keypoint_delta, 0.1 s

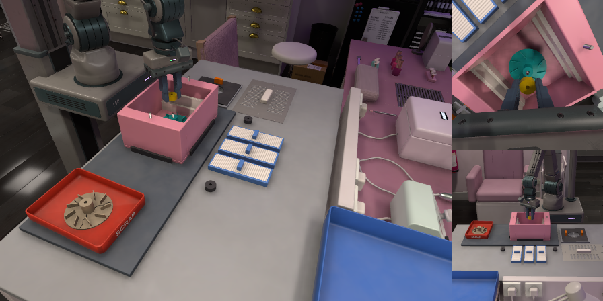R -126 407 689, 0 100 0, -80 0 -60, 25. Base. Camera 1399, 3 65 76, 100 -5 0

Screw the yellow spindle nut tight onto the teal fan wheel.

R499519501480501485520501515 B500500500
